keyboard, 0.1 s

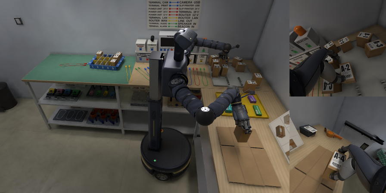R 565 859 768, 25 95 -18, -3 -17 -98, 75, tips 15 3 124, 23 94 126, 6 92 125, -10 43 56, -22 41 51. L 778 923 1714, 25 97 1, 3 0 -100, 63, tips 15 -8 125, 24 -86 126, 7 -86 125, -10 -40 66, -21 -39 59. Base. Camera 1091, -2 62 78, 100 3 0

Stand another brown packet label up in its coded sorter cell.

R> x14 L> d9 w21 x1
